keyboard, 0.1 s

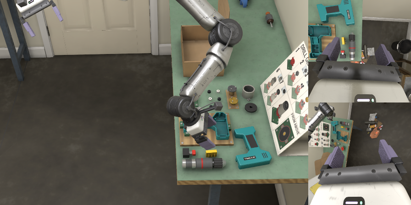R -379 848 1214, 45 78 -43, -88 29 -38, 94. L 168 1217 1046, 61 79 -5, -13 4 -99, 94. Base. Camera 1453, -2 71 71, 100 3 0

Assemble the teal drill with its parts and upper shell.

L> a1 f14 w7 k1 q2 l1
